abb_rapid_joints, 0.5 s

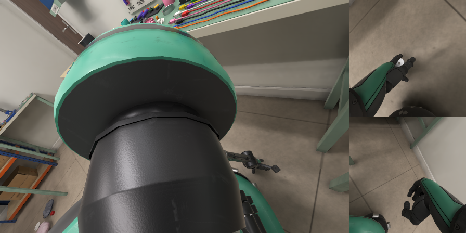R joints -5 18 -14 142 -11 -93 40, 348 -201 451, -33 1 -94, 88 -35 -31, 5, tips 18 32 106, 18 61 108, 7 44 74, -10 40 66, -21 39 60. L joints 22 9 -12 35 9 -24 56, 243 247 50, -37 -42 -83, -52 -64 56, 6, tips 69 -88 86, 35 -146 93, 3 -72 137, -23 -147 95, -50 -124 82. Torso joints 5. Base. Head 80 49. Camera 224 77 980, -28 65 -71, 84 -18 -50
T_ROB_R: MoveAbsJ [-4.6,18.3,-13.9,141.9,-10.9,-92.9,39.7], vmax, fine, tool0;
T_ROB_R: g_MoveTo 5.2;
T_ROB_R: Set_thumb [17.6,32.4,106.1];
T_ROB_R: Set_index [17.9,61.5,107.5];
T_ROB_R: Set_middle [6.5,43.7,73.9];
T_ROB_R: Set_ring [-10.1,40.2,66.1];
T_ROB_R: Set_little [-21.3,38.8,59.6];
T_ROB_L: MoveAbsJ [21.6,9.2,-12.5,35.2,9.1,-23.8,55.9], vmax, fine, tool0;
T_ROB_L: g_MoveTo 6.1;
T_ROB_L: Set_thumb [68.9,-87.9,86.4];
T_ROB_L: Set_index [34.5,-145.8,92.8];
T_ROB_L: Set_middle [3.3,-72.3,137.2];
T_ROB_L: Set_ring [-22.8,-147.0,94.8];
T_ROB_L: Set_little [-49.5,-123.7,81.9];
Set_torso [5.0];
Set_base [0.0,0.0,0.0];
Set_head [79.6,48.7];

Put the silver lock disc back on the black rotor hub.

T_ROB_R: g_MoveTo 5.4;
T_ROB_R: Set_thumb [17.6,32.5,106.1];
T_ROB_R: Set_index [17.7,61.2,107.4];
T_ROB_R: Set_middle [6.5,43.7,74.0];
T_ROB_R: Set_ring [-10.1,40.2,65.4];
T_ROB_R: Set_little [-21.1,39.5,58.9];
T_ROB_L: MoveAbsJ [26.4,8.4,-13.1,26.5,11.6,-20.0,53.2], vmax, fine, tool0;
T_ROB_L: g_MoveTo 6.5;
T_ROB_L: Set_thumb [69.2,-87.9,86.1];
T_ROB_L: Set_index [34.6,-145.8,92.8];
T_ROB_L: Set_middle [3.3,-71.8,137.2];
T_ROB_L: Set_ring [-22.8,-148.2,93.1];
T_ROB_L: Set_little [-49.6,-123.8,81.7];
Set_base [-0.1,0.0,0.0];
Set_head [79.5,48.7];
